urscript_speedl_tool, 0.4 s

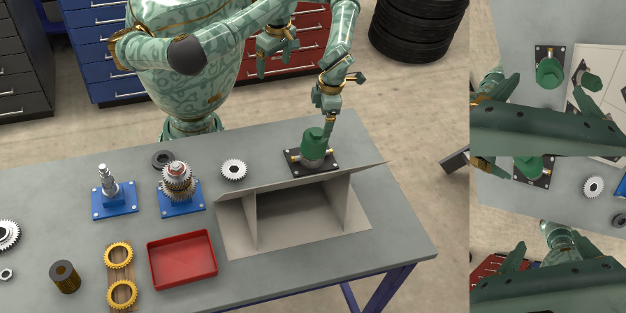R 119 834 1007, 0 100 0, -75 0 -66, 90. L 262 923 886, 0 100 1, 5 1 -100, 107. Base. Camera 1105, 1 78 63, 100 -1 0

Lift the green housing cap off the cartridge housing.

speedl(in_tool([0.000, 0.000, 0.000, 0.00, 0.00, 0.00]), a=5) # right
rq_move(46) # right
speedl(in_tool([-0.020, 0.019, 0.014, -0.01, 0.01, 0.36]), a=5) # left
rq_move(0) # left
set_base([0.000, 0.000, 0.000])
